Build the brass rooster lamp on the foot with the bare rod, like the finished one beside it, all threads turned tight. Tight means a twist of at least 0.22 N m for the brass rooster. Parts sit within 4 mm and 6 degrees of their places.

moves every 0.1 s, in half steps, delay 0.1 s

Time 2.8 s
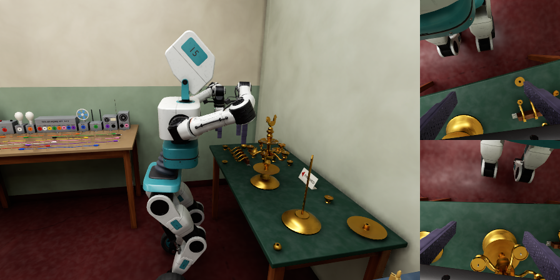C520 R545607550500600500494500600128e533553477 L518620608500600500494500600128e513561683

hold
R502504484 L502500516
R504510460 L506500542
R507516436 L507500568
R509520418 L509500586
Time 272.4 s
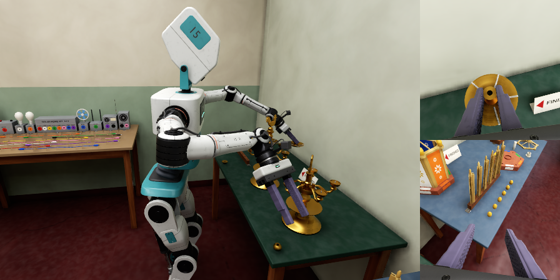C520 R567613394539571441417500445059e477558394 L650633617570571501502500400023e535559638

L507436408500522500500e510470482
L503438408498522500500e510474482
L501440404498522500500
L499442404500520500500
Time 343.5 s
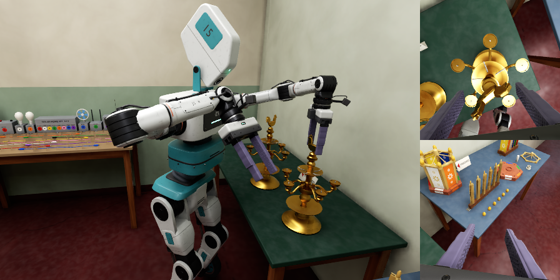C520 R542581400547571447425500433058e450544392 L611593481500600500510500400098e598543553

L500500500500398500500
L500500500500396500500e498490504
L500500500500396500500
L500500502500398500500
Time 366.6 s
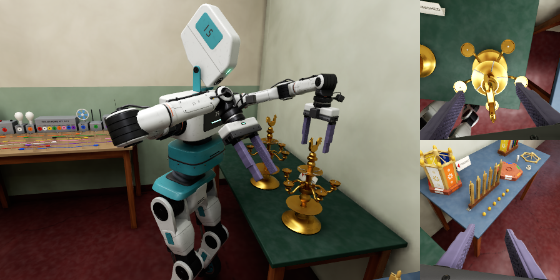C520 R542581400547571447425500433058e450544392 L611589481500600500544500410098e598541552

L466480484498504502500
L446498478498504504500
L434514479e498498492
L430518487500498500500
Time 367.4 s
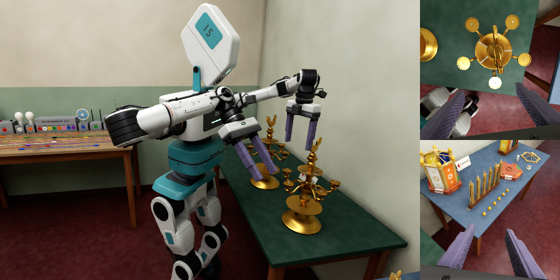C520 R542581400547571448425500433058e450544392 L590586481501600500548499412098e596536555

L449458578e489462564
L447462580502498500500e487466566
L445466580502502502500e481464568
L441468580500506502500e483476566
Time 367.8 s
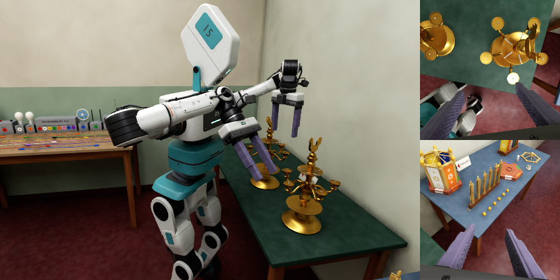C520 R542581400547571448425500433058e450544392 L579577497504600501552499415098e593528569

L437472575500510504500e488490560
L441476570500512506500e490496552
L452482556500510504500
L466488538500508504500
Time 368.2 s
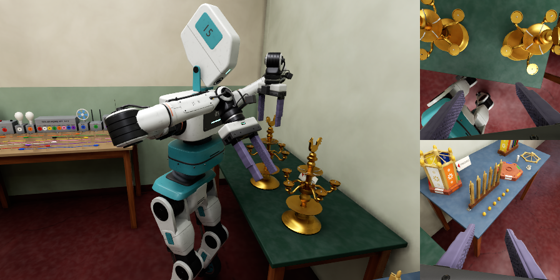C520 R542581400547571448425500433058e450544392 L566572513502600499546499411098e591526581

L482492520
hold
L500500500
hold
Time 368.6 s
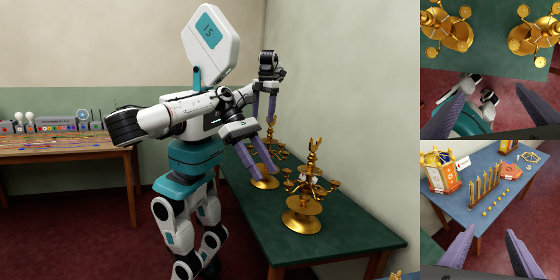C520 R542581400547571447425500433058e450544392 L563571517501600499544499410098e590526583

hold
hold
hold
hold
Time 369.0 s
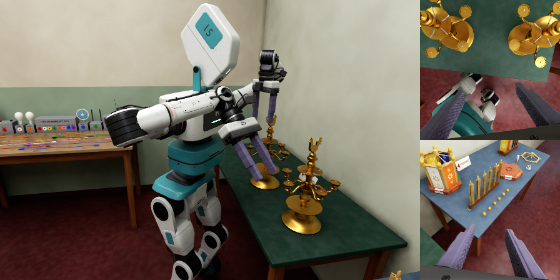C520 R542581400547571447425500433058e450544392 L563571517500600500544499410098e591526583

hold
hold
hold
hold
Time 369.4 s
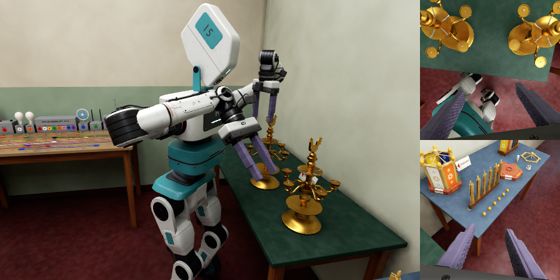C520 R542581400547571447425500433058e450544392 L563571517500600500544499410098e591526583

done
